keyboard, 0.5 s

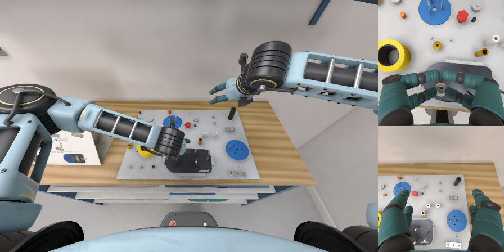R 151 298 371, 0 80 60, 100 0 0, 112, tips 19 -66 131, 19 66 131, -19 66 131, -19 -66 131. L -57 482 262, -3 91 42, 100 0 8, 2, tips 19 9 106, 19 -9 105, -19 -14 109, -19 14 109. Base. Head 0 52. Camera 576, 0 78 62, 100 0 0

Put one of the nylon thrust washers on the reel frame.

L> f11
